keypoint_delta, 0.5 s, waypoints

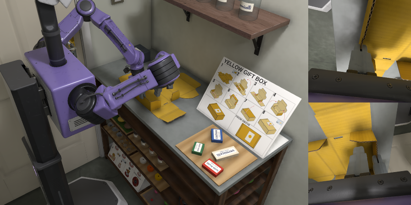R 21 880 1185, -14 98 15, -80 -2 -59, 0. L -56 921 1218, 16 97 -20, 80 -1 60, 2. Base. Camera 980, 0 62 78, 100 -1 0

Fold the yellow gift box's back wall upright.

R599496587528517503415478419 L502510500495500497502500503 B500500500
